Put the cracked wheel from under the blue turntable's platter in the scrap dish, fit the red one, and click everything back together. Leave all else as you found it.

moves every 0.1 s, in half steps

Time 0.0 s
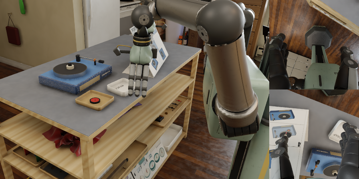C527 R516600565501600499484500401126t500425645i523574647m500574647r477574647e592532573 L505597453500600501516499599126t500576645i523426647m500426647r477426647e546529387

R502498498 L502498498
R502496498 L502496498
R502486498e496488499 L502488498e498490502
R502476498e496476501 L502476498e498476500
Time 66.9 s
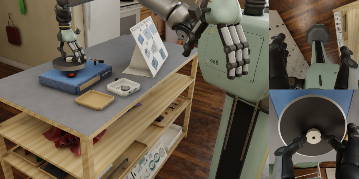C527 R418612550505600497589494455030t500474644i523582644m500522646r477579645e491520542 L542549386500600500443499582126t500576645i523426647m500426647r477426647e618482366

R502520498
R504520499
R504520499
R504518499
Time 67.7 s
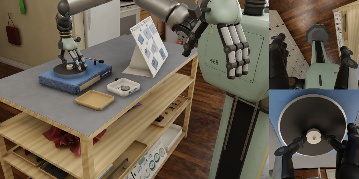C527 R418622550505600497589495455030t500474644i523582644m500523646r477579645e489524544 L542549386499600500443499582126t500576645i523426647m500426647r477426647e618481366

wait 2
Rt500519493m500470487r500499500
Rt500507498m500489497
Rt500499500m500500501r500501500
R504498499m500501500r500501500
Rt500499500
Rt500499500m500500499
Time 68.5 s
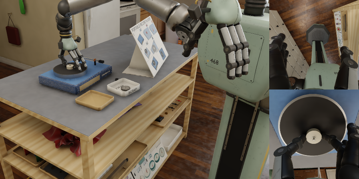C527 R418622550504600498589495455035t500472644i523582644m500525647r477579645e489524544 L542549386500600500443499582126t500576645i523426647m500426647r477426647e618482366

Rt500497500m500502499
Rt500493500i500507496m500507499r500508496
R502492498t500492501i500512493m500507500r500514492
R502482500t500492501i500515490m500505501r500518489
R502472500t500496501i500513490
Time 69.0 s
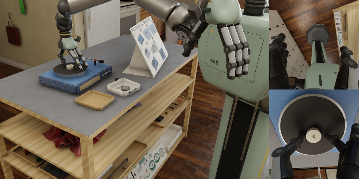C527 R417620550505600498589495455048t500466645i523592638m500531646r477591638e489524543 L542549386500600500443499582126t500576645i523426647m500426647r477426647e618482366

R508466500t500502500i500511491m500499500r500511491
R522460501t500507500m500495500
R540460502500496500500t500510500
R566464506500482500500t500507500m500495500
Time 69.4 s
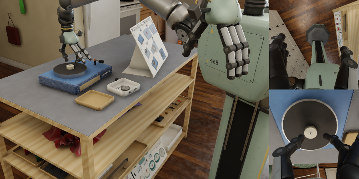C527 R421613550504600498590495456042t500469645i523603629m500529647r477599633e494518546 L542549386500600500443499582126t500576645i523426647m500426647r477426647e618481366

R588474508500468500500t500505500m500495500
R600484509500462498500t500504500m500495500
R605490508500460498500t500503499m500496499
R605496508500458498500t500510497i500497502m500486495r500501499
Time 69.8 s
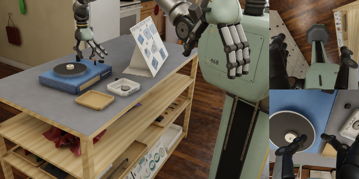C527 R441609552505600499598495481031t500475645i523603629m500523646r477599633e511511559 L543549386500600500443499582126t500576645i523426647m500426647r477426647e618482366

R605502508500458498500t500501500i500499500m500499500r500504496
R603510507500458498500t500505499i500499501m500492498r500503498
R600522509500458500500t500497502i500502498m500505503r500503498
R594540508500458500500t500498501r500504496
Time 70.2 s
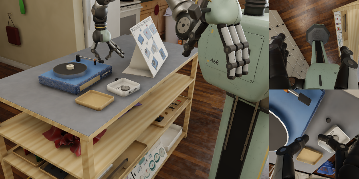C527 R460611553505600500599495510021t500479644i523602630m500517645r477599632e528507567 L542549386500600501443499582126t500576645i523426647m500426647r477426647e618482366

R580556507500462498500m500505502
R560572505500466498500r500503497
R540578502500474498500i500502498
R522570501500486500500i500502498
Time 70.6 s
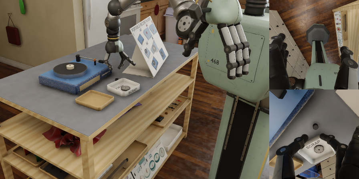C527 R476626555505600502592495538027t500477645i523598633m500521647r477599632e532509570 L542549386500600500443499582126t500576645i523426647m500426647r477426647e617482366

R512554501
R506526499i500502498
R504506499r500504496
Ri500503498
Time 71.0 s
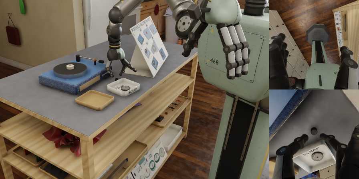C527 R478634555505600502592495539027t500477645i523596635m500521647r477600632e529512572 L542549386500600500443499582126t500576645i523426647m500426647r477426647e618482366

hold
R502500500i500504497
R502514500i500505496
R506530501t500501500m500498500r500503497
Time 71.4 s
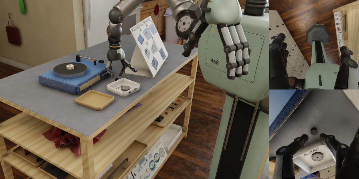C527 R478635555505600502592495539027t500477645i523600631m500521647r477600632e529513572 L542549386499600500443499582126t500576645i523426647m500426647r477426647e617481366

R506532501t500505500m500495500
R502524500m500495500
R502512500t500505500m500495500
Rt500505500m500494500
